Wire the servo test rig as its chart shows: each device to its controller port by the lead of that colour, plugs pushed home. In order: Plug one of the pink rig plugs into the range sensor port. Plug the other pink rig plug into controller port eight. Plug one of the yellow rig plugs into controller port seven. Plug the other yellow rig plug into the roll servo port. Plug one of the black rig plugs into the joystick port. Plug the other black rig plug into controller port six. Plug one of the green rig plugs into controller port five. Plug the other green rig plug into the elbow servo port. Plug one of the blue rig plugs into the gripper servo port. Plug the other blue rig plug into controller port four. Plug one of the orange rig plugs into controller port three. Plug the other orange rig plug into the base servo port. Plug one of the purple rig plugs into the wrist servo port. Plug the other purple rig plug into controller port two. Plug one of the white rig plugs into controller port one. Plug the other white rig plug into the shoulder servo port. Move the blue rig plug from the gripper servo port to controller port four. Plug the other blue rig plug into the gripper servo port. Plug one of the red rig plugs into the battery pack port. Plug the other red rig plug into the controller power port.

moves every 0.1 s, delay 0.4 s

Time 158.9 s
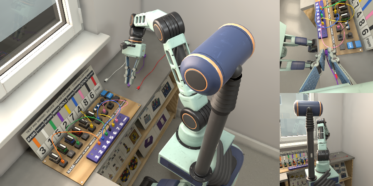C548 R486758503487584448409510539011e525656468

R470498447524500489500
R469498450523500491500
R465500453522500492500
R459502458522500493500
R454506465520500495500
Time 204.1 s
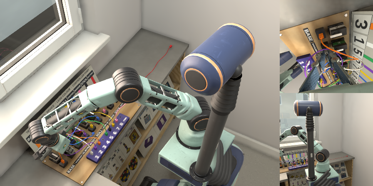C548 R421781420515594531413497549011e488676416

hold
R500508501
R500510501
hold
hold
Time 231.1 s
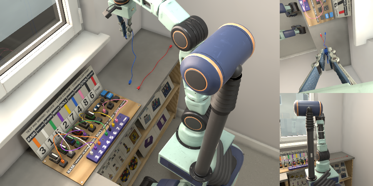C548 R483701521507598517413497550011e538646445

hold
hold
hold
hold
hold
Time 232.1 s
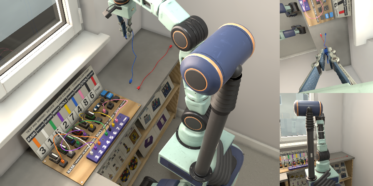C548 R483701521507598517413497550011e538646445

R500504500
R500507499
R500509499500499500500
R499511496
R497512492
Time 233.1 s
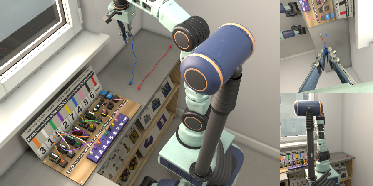C548 R482706519507598517413498549011e539645444

R488506468501500499500
R487509466
R486511463501500498500
R486513460502500498500
R486515457502500498500
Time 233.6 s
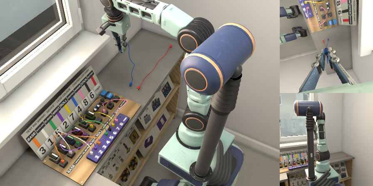C548 R477710506508598519413498549011e542644440

R486518455502500498500
R486521456502500498500
R486524457502500498500
R487527456502500499500
R488529457502500499500
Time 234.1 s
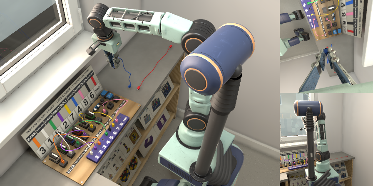C548 R469716485511597522413499549011e544644436

R488531458502500498500
R488534461502500498500
R489537463502500499500
R491539468
R492541473500500500500
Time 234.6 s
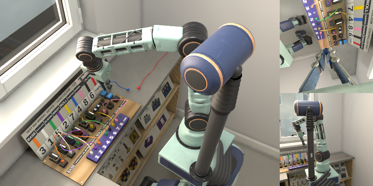C548 R462730461515595527413499549011e538645434

R493542481
R495543487
R498542494
R500539497
R499533499
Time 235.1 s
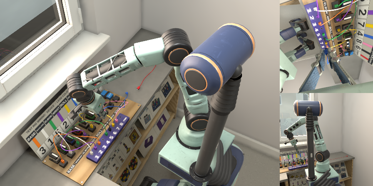C548 R456750442517594530413500550011e525648430

R500527500
R500519500500500500500
R500512500
R500506500
hold
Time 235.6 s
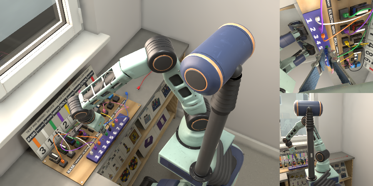C548 R455772438517594530413500550011e513654428

hold
hold
R498503498
R497505496
R498506497501500500500
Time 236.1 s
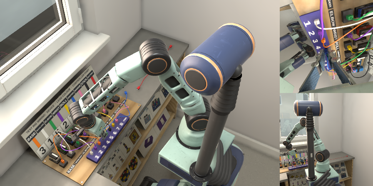C548 R455778438517594530413500550011e510655428

R500506499
R500507500
R500508500
hold
R499506500
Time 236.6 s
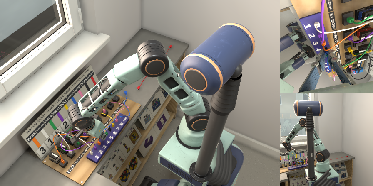C548 R454780437518593531413500550011e508657427

hold
R499505500
R499506500
R499508500
R499509500
R499507501
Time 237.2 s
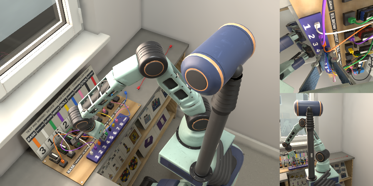C548 R455781437518593531413500550011e507657427

hold
hold
R499503500
R499502501500500500510
R499501501499500501509
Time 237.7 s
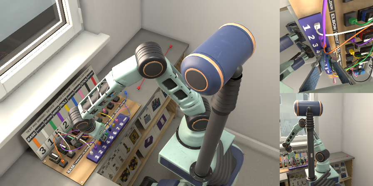C548 R455783437518593531413500550011e506658427

R500501501
R501500500500500500500
hold
hold
hold
R500499501
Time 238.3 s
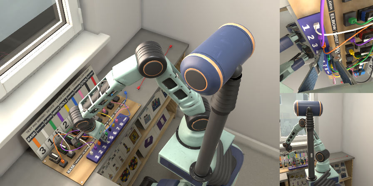C548 R455783438517594530413500550020e507658427

R501497502
R502496503
R502496503
R502496503
R502495503
R501495502
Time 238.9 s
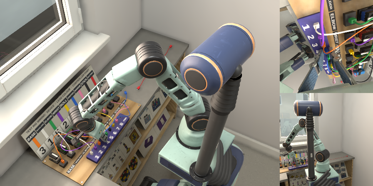C548 R454783438518594531413500550020e507657427

R501495501
R500494501
R500494501
R500494500
R500495500
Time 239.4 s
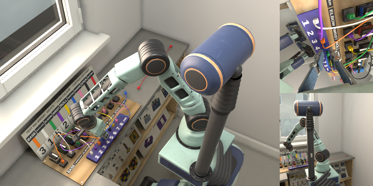C548 R456780439518594531413500550020e509656428

R500495500
R500494501
R500494501
R500494501
R500495500
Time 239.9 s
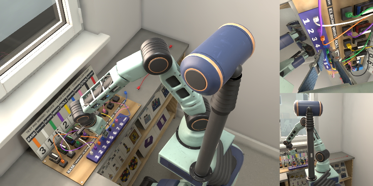C548 R456777440518594531413500550020e511655428

R501495500
R501494500
R500494501
R500495501
R500497500
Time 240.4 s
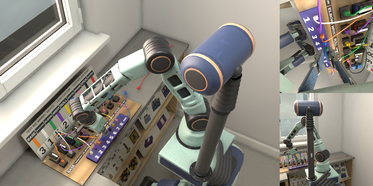C548 R456774440518594531413500550020e513654428

hold
hold
hold
R501495503500496499509
R502488506500491498500
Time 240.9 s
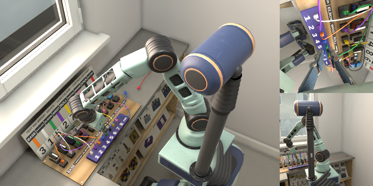C548 R456771440518594531413500550020e514653429

R504477510499483496500
R505469514499475493500
R506467520499469489500
R507472524500466486500
R509481527500465484500
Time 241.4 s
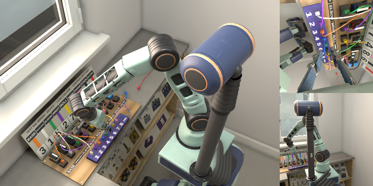C548 R456768442517593532409502541029e516652429

R510491528501465483500
R510497529501465481500
R510499529501465480500
R510500530500465479500
R509500530499465478500
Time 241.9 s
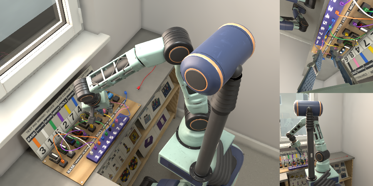C548 R461753454516590540405525482029e527648432

R509500530497465477500
R509499530496465477500
R509499530495464477500
R509499530495464477500
R509500530494464478500
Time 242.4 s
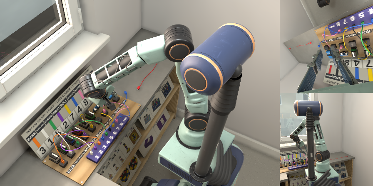C548 R466753470519584551451553431029e528647435

R509500530493464479500
R509499530492464480500
R509500529492464481500
R508504527494464482500
R508509524496464482500
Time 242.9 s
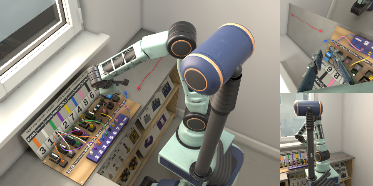C548 R471753487517582555528549418029e531646438

R507517520499465484500
R506524517502466486500
R506530514507467488500
R505535512510468491500
R504536508510474495500
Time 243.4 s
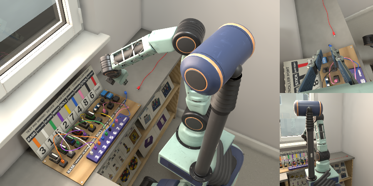C548 R476756502510583554587520454029e537645440

R505537507509480497500
R504534506508486499500
R502530506506491500500
R501523505503494500500
R501515503501497499500
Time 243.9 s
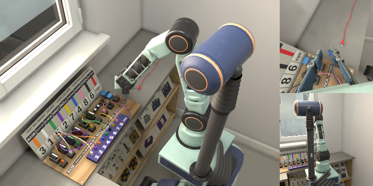C548 R479773509491574566599504509029e532647443

R501507501
hold
hold
R500500500500500500490
R500501501499499499500
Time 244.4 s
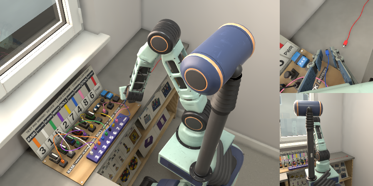C548 R480786512483570570597501522029e518653451

R500503503498499498500
R499504504498499498500
R499505503498500499500
R499504501499500499500
R500505500
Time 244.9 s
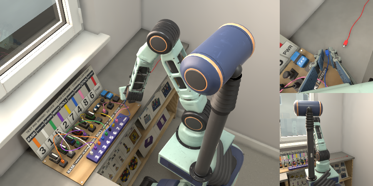C548 R480786512483570569597500523019e518654451

R500506500
R500506500
R499505500
R499505501
R500504502
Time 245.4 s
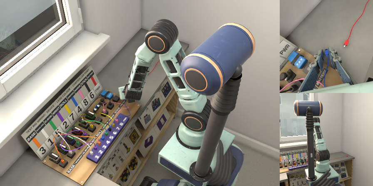C548 R480789513485572567597499523019e516655453

R500500500
R501500500
hold
hold
hold
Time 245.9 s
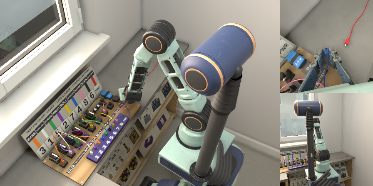C548 R480791513484572568597499524019e514656454

hold
R500500500500500500481
hold
hold
R500500501
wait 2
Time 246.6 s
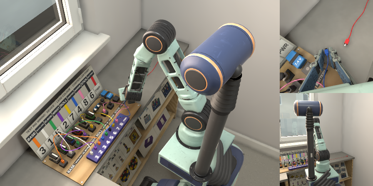C548 R480791513484572567597499524013e515656454

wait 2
R499496499499503502500
R498490497498506505500
R497482495497512509500
R497474493496518512500
R496466490495523514500
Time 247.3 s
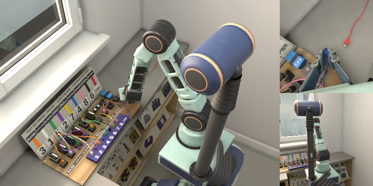C548 R480791513484572567597499524011e515656454

R495461486494526515500
R495458483493528514500
R495458481493528512500
R495458480492529509500
R495459480493530507500
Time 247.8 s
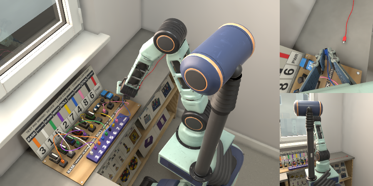C548 R478779510489574567598518497011e525650447

R495462479494530505500
R495464479496530504500
R494466478498531503500
R493469479500531502500
R493470478503531503500
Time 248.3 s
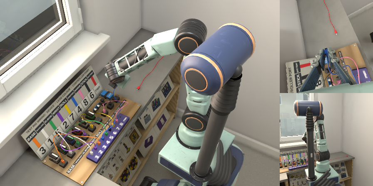C548 R475756500506581558576534445011e538645439

R494470478505531504500
R495470478507531505500
R495471479508531507500
R495472478510531510500
R494473477512531512500
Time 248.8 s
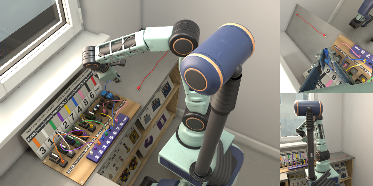C548 R472738488529584546532537413011e533646439

R493478475514531514500
R491482473516531516500
R491486471516530517500
R490488470516531519500
R489489470516531521500
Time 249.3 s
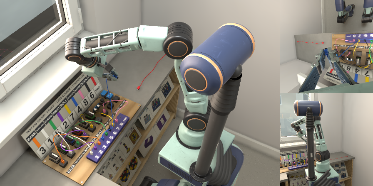C548 R469722475539584539473550418011e528647438

R489489470515530522500
R489490470514530523500
R489493472512530522500
R489504481510527520500
R488518492508523517500
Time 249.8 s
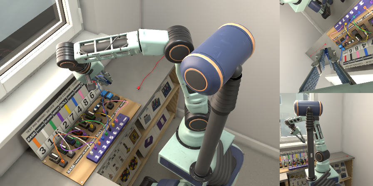C548 R463714459534584543420550466011e528647433

R487533505506519514500
R487546515504515510500
R487554522503513507500
R487557524502511506500
R489554521501509505500
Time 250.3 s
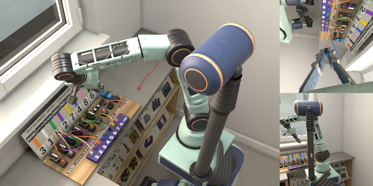C548 R457714447525585546404516521011e527648429

R491551519501507504500
R492548515501504503500
R494545511500502502500
R496542508
R497541507
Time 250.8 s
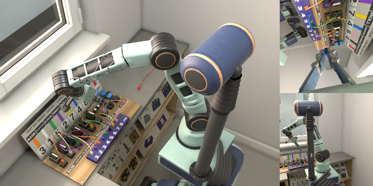C548 R450743458525585546411502545011e515652431

R497537506
R497530505
R498521504
R499513502
R500506501
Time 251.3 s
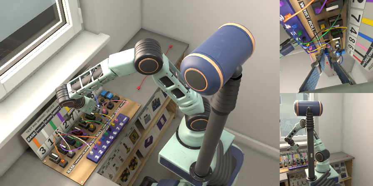C548 R447768464526586545413500549011e504659432

hold
hold
hold
R499504498502500500500
R498507497504500499500
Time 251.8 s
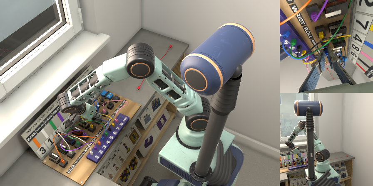C548 R446778466525586545413500549011e499663432

R498507497504500499500
R499506499
R500507500
R500508500
R500506500
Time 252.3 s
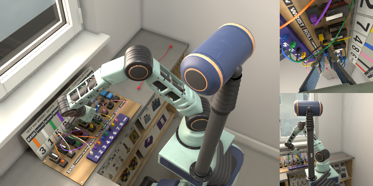C548 R446780465526584548413499549011e497665431

hold
hold
R500508500
R500510500
hold
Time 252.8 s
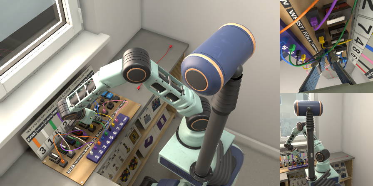C548 R446782465526583549413498549011e495666430

hold
R500504500
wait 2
R500502500
R500500500499500500510
R500500500499500500509
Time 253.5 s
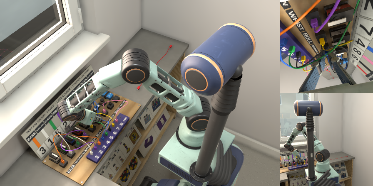C548 R446783465526583549413498549011e494667430

hold
hold
R500499500
R500495500
R500488500
R501477501499500501500
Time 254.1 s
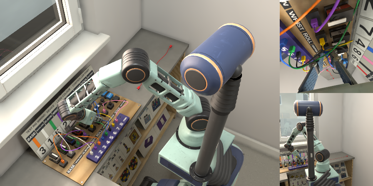C548 R446784465526583549413499549020e495667430

R503467502498500501509
R507458506495500502500
R510453512491500504500
R518457521485500508500
R525466530479500510500
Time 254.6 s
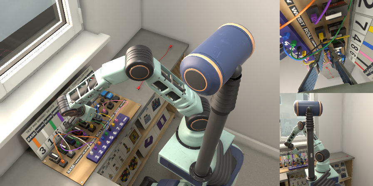C548 R446776465525584548413498549020e498664430

R531479538475500512500
R535490543472499513500
R537497545470499514500
R538500548469500516500
R536505547470499516500
